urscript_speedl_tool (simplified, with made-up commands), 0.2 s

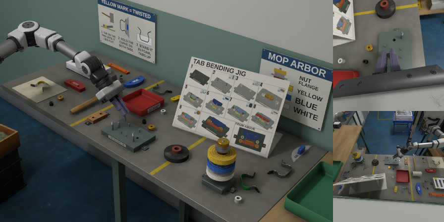R -149 909 1502, 60 71 -38, -53 0 -84, 9. Base. Camera 1816, 1 52 86, 100 -2 0

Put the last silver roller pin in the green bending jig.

speedl(in_tool([0.112, 0.053, 0.194, -0.33, -0.02, 0.31]), a=5)
rq_move(255)
set_base([0.000, 0.000, 0.00])
